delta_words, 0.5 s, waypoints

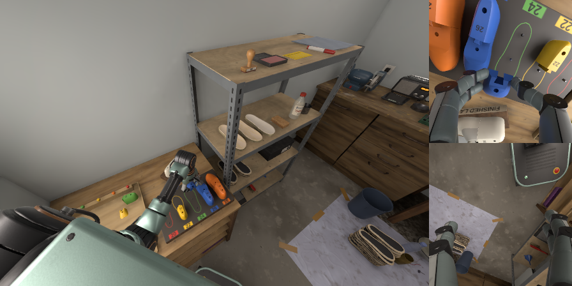R 308 743 -57, 10 99 -3, -87 10 48, 126, tips 0 -75 146, 12 74 147, -12 74 147. L -119 729 393, 0 100 3, -63 2 -78, 36, tips 0 23 145, 12 -25 148, -12 -35 147. Base. Camera 1680, 0 72 70, 100 0 0

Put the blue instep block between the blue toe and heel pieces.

R right 0i500500500m500500500 L right 65 down 20 away 9 cw 6 close 15t500492498i500510498m500499500 B500500500
